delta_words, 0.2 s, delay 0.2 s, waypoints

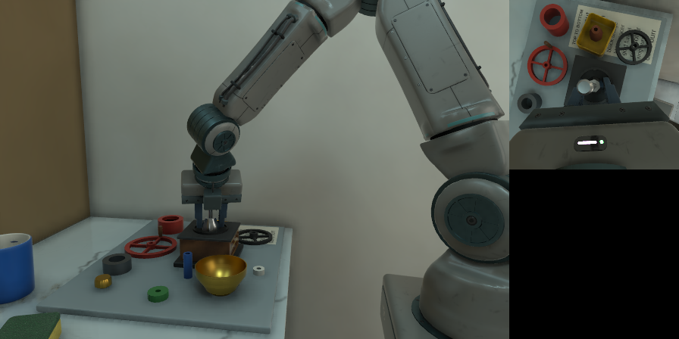R -88 225 682, -9 86 49, 98 0 18, 34. Camera 316, 0 17 99, 100 -1 0

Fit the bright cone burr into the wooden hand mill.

R down 1 near 1 tipaway 0 open 10
